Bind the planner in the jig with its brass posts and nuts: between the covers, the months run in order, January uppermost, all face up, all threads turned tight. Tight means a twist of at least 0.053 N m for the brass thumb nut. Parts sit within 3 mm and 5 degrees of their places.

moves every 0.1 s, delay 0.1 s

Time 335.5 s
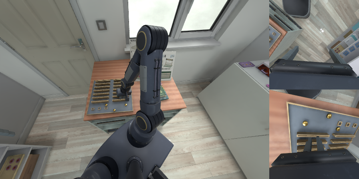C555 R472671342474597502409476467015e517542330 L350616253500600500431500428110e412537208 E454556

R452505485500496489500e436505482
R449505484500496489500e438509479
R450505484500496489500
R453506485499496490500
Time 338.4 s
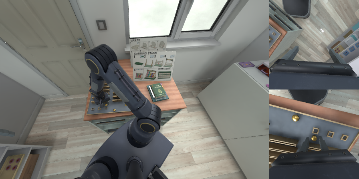C555 R439683332500600500409500459033e472554319 L350616253500600500431500428110e412537208 E454556

R501506500
hold
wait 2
R502499500500500500466
hold
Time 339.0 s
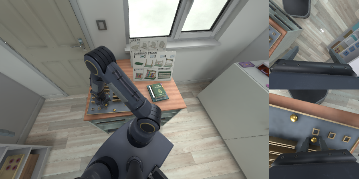C555 R439685332500600500409500459033e470556319 L351616253500600500431500428110e412537208 E454556

hold
hold
hold
hold
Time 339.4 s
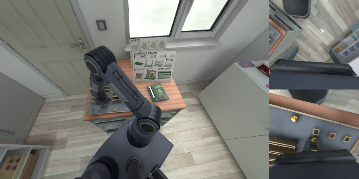C555 R439685332500600500409500459019e470556319 L350616253500600500431500428110e412537208 E454556

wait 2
R500491499
R502482500
R510477503500497500500
R519478507500492500500
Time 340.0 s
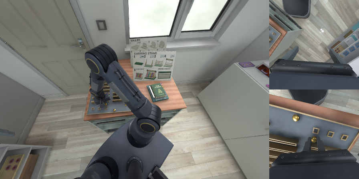C555 R439681333500600500409500459019e472553319 L351616253500600500431500428110e412537208 E454556

R530485512500487500500
R539492516500483500500
R543496518500482500500
R545496518500481500500
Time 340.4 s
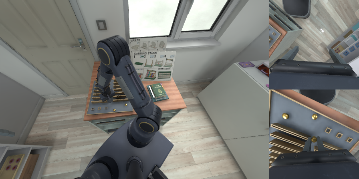C555 R452675338500600500419500441019e484548322 L350616253500600500431500428110e412537208 E454556

R544495518500481500500
R543495517500481500500
R544496518500481500500
R543496517500482500500
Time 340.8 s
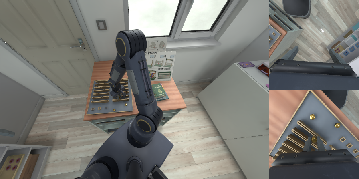C555 R468674345500600500436500423019e499545329 L350616253500600500431500428110e412537208 E454556

R543496517500482500500
R543495517500481500500
R543496517500481500500
R543496517501481499500
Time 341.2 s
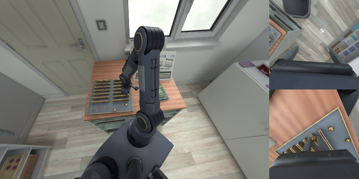C555 R489672353499600499462499407019e515543332 L350616253500600500431500428110e412537208 E454556

R543496517501481499500
R542495517500482500500
R543495518500481500500
R544495518500481500500
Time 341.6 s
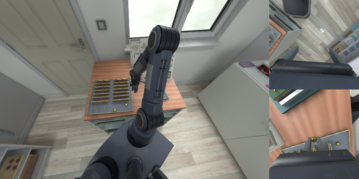C555 R506670361500600500488500401019e528543331 L350616253500600500431500428110e412537208 E454556

R543496517500481500500
R543496517500481500500
R543495517501480500500
R543495517501481500500
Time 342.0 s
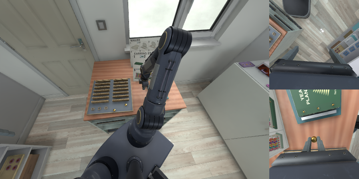C555 R524669368500600500516500401019e538544330 L350616253500600500431500428110e412537208 E454556

R544496517500481500500
R541497516500482500500
R530503512500486500500
R518508506501490500500
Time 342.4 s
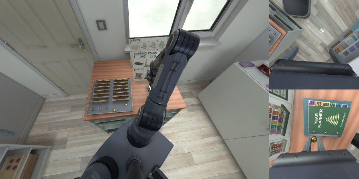C555 R541668376500600500541500409019e545546329 L350616253500600500431500428110e412537208 E454556

R507507502501486500500
R502501500501478499500
R500499499500468499500
R500499499500462500500
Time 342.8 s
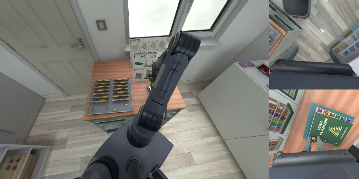C555 R544670377500600500563500423019e548548331 L350616253500600500431500428110e412537208 E454556

R501499499500459501500
R500499499500458500500
R500500499500465500500
R500500499500473500500
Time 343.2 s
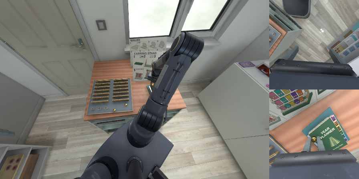C555 R544670377500600500596500471019e551549330 L350616253500600500431500428110e411537208 E454556

R500499499500484500500
hold
hold
hold
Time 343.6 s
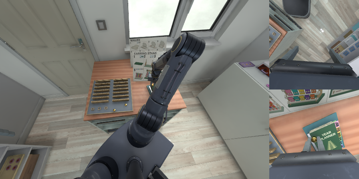C555 R544670377500600500600500490019e552549330 L350616253500600500431500428110e412537208 E454556

hold
hold
R500499498
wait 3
R500502499
R501504499
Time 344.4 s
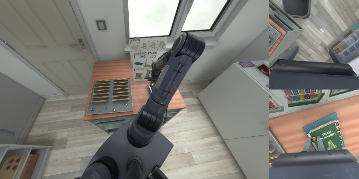C555 R544670377500600500599500490019e552549330 L350616253500600500431500428110e412537208 E454556

R501505499
R501505500
R500504499
R500503499
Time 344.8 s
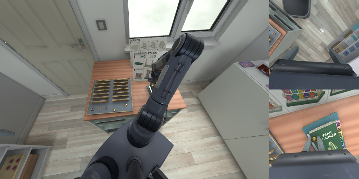C555 R544672377500600500599500490019e553550331 L350616253500600500431500428110e412537208 E454556

hold
R500502499500500501500
hold
hold
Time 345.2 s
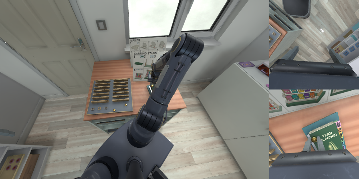C555 R544673377500600500599500490019e553551332 L350616253500600500431500428110e412538208 E454556

R500501499500513500506
R500501499500529500500
R500501499500543500500
R500501499500552500500
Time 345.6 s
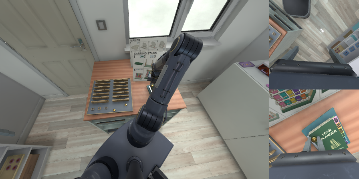C555 R544673377500600500593500464019e552550332 L350616253500600500431500428110e411538208 E454556

R501501499500557500500
R501501499500557500500
R501501498500557500506
R500501498500558500500
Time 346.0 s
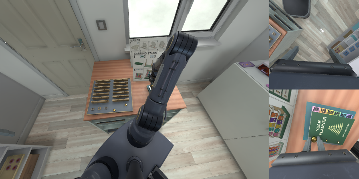C555 R544673377500600500548500413019e547549333 L350616253500600500431500428110e412537208 E454556

R500501499500558500500
R500501499500558500500
R501501499500557500500
R501501499500558500500
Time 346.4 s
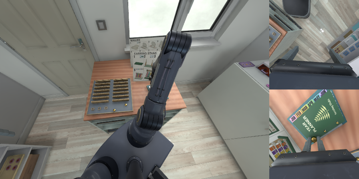C555 R544673377500600500459500409019e542548334 L350616253500600500431500428110e412537208 E454556

R500501499500557500500
R500501499500558500500
R501501499500558500500
R501501499500558500500
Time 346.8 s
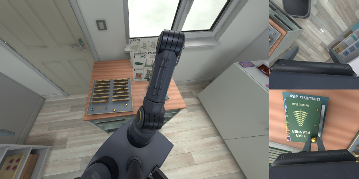C555 R544673377500600500406500467019e537548336 L350616253500600500431500428110e412537208 E454556

R501501499500559500500
R500501499500557500500
R500501498500557500500
R500501498500556500500
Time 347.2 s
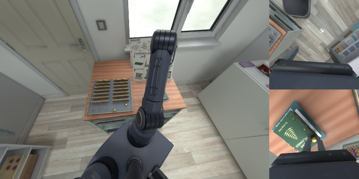C555 R544673377500600500412500548019e531548337 L350616253500600500431500428110e412537208 E454556

R501501499500557500500
R501501499499557500500
R500501499500557500500
R500501498500557500500
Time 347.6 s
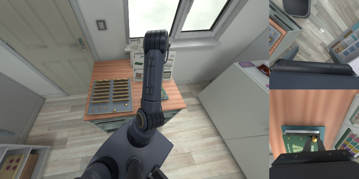C555 R544673377500600500466500594019e524549339 L350616253500600500431500428110e412537208 E454556

R500501498500557500500
R500501499500557500500
R500501499499558500500
R500501499499557500500
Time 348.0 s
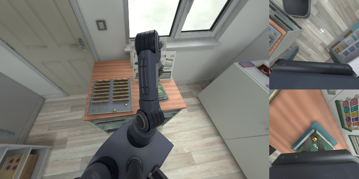C555 R544673377500600500545500589019e515551341 L350616253500600500431500428110e412537208 E454556

R501501499500558500500
R500501498500557500500
R500501499500557500500
R500501499500556500500
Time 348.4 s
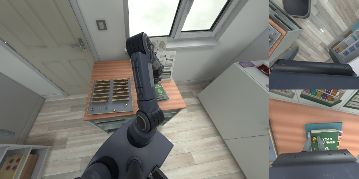C555 R544673377500600500598500518019e507555343 L350616253500600500431500428110e412537208 E454556

R500501499500549500500
R500501499500538500500
R500501499500522500500
hold
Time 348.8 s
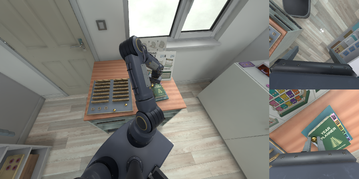C555 R544673377500600501590500456019e499559345 L350616253500600500431500428110e412537208 E454556

hold
R501501499500500500510
hold
hold
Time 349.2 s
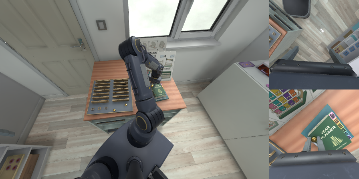C555 R544673377500600501589500454021e498560345 L350616253500600500431500428110e412537208 E454556

hold
R500500499500498500500
R500499499500487500500
R500499499500473500500
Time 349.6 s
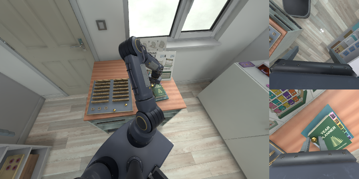C555 R544673377500600500589500455029e498560345 L350616253500600500431500428110e412537208 E454556

R500499499500458500500
R501499499500449500500
R501499499500444500500
R500499500500443501500
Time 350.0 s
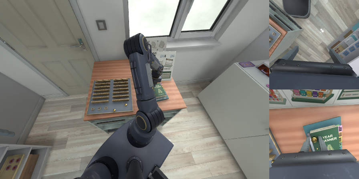C555 R544673376500600500598500518029e504556344 L350616253500600500431500428110e412537208 E454556

R500500499500444500500
R501499499500444500500
R500499499500443500500
R500499500500444500500
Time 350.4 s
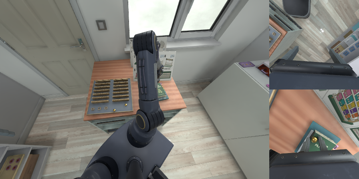C555 R544673377500600500553500585029e513552341 L350616253500600500431500428110e412537208 E454556

R500500499500445500500
R501499499500444500500
R501499499500444500500
R501499499500443500500
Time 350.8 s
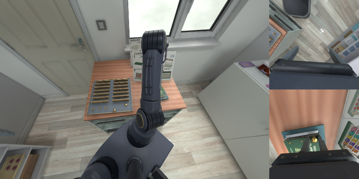C555 R544673377500600500475500597029e522549339 L350616253500600500431500428110e412537208 E454556

R500500499500443500500
R500499499500445500500
R500499499499444500500
R501499499499444500500
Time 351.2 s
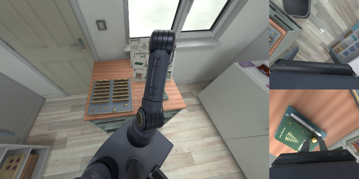C555 R544673377501600500412500547029e529548338 L350616253500600500431500428110e412537208 E454556

R501499499500443501500
R500499499500444501500
R500499499500443500500
R500500499500443500500
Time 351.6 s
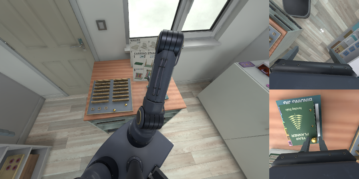C555 R544673377500600500405500467029e536548336 L350616253500600500431500428110e412537208 E454556

R500500499500444500500
R500499499500444500500
R500499499500443500500
R501499499500443501500
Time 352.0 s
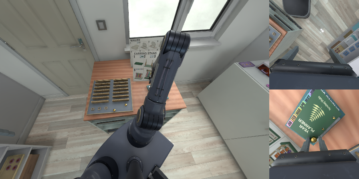C555 R544673377501600500460500409029e541548335 L350616253500600500431500428110e412537208 E454556

R501499499500444501500
R501499499501444500500
R500499499501443500500
R500499499500444500500
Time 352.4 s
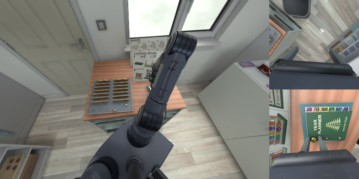C555 R544673377500600500540500408029e546549333 L350616253500600500431500428110e412537208 E454556

R500499499500445500500
R500500499500446501500
R500500499500452501500
R501499500500462500500
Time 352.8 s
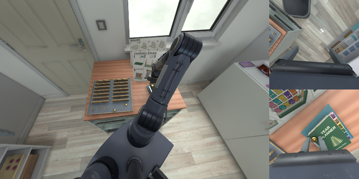C555 R544673377500600500593500464029e551550332 L350616253500600500431500428110e412537208 E454556

R500499499500479500500
hold
hold
hold
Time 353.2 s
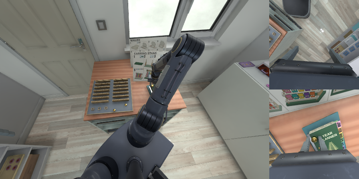C555 R544673377500600500599500490029e553551331 L350616253500600500431500428110e412537208 E454556

R501499499500500500470
hold
hold
hold
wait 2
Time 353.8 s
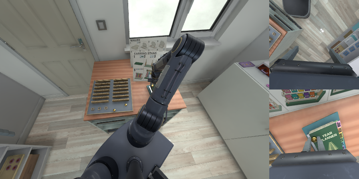C555 R544673377500600499600500490019e553551331 L350616253500600500431500428110e412537208 E454556

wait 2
R500500499501514500506
R500500499501529500500
R500500499500542500500
R500500499500551500500
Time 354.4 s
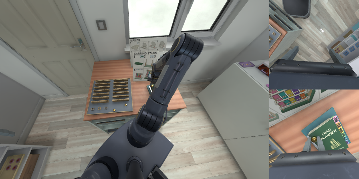C555 R544673377500600500593500464019e552550332 L350616253500600500431500428110e412537208 E454556

R500500499500556500500
R500500499500557500500
R501500499500557500500
R501500499500556500500
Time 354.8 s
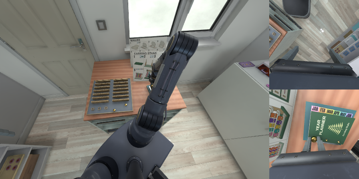C555 R544673377500600500538500407019e548549333 L350616253500600500431500428110e412537208 E454556

R501500499500556500500
R501500499499557500500
R501500499499556500500
R501500499499556499500
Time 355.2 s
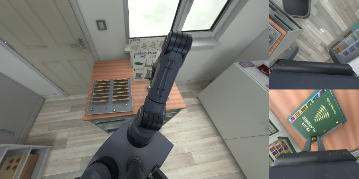C555 R544673377500600500458500409019e543548334 L350616253500600500431500428110e412537208 E454556

R501500499500557499500
R501500499500556500500
R501500498500557500500
R500500499499556500500
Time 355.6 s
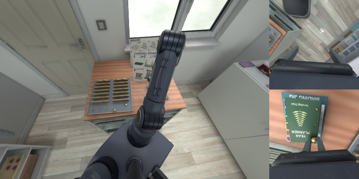C555 R544673377500600500405500469019e537548335 L350616253500600500431500428110e412537208 E454556

R500500499499556500500
R500500499500557500500
R500500498500557499500
R500500498500556500500
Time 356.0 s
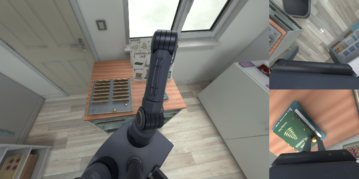C555 R544673377500600500413500549019e531548337 L350616253500600500431500428110e412537208 E454556

R501500498499556500500
R501500499499556500500
R501500499500557500500
R500500499500556500500
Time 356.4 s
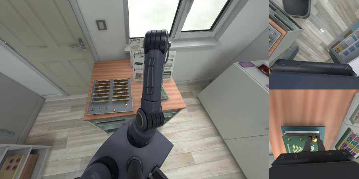C555 R544673377500600500477500597019e524549339 L350616253500600500431500428110e412537208 E454556

R500500499500556500500
R500500499499557500500
R500500499500555500500e475509507
R500500499500556500500
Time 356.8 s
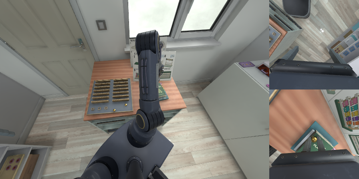C555 R544673377500600500555500584019e516551341 L350616253500600500431500428110e412537208 E454556

R500500499500557500500
R500500499500556500500
R500500499500556500500
R500500499500554500500
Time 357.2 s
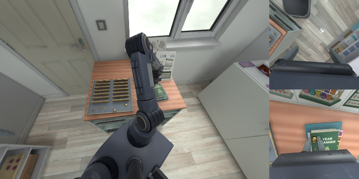C555 R544673377500600500599500516019e506555343 L350616253500600500431500428110e412537208 E454556

R501500499500547500500
R501500499500536500500
R501500499500521500500
hold
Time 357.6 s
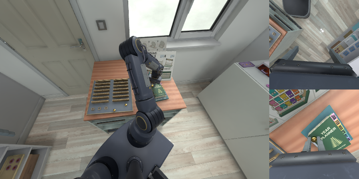C555 R544673377500600500590500456019e498560345 L350616253500600500431500428110e412537208 E454556

hold
hold
hold
R500500499500500500510
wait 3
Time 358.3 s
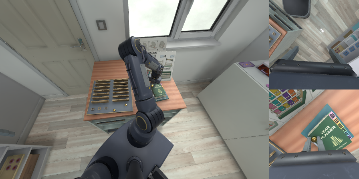C555 R544673377500600500588500453019e498560345 L350616253500600500431500428110e412537208 E454556

hold
hold
R501499500500498500500
R501499500500486500500
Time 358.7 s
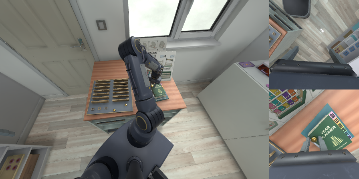C555 R544673376500600500589500454029e498560345 L350616253500600500431500428110e412537208 E454556

R501499499500472500500
R501499499500458500500
R500500499500449500500
R500500499500446500500
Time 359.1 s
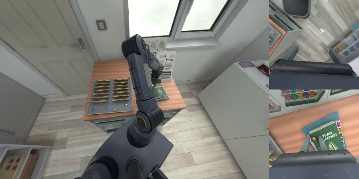C555 R544673377500600500600500498029e502558344 L350616253500600500431500428110e412537208 E454556

R500499499500443500500
R501499499500443501500
R501499499500444501500
R501499500500444500500
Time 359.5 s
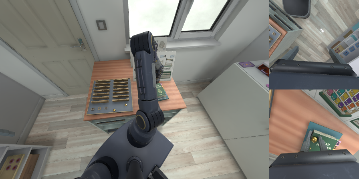C555 R544673376500600500570500571029e511553342 L350616253500600500431500428110e412537208 E454556

R500499499500443500500
R500499499500444500500
R500499499500444500500
R500500499500445500500
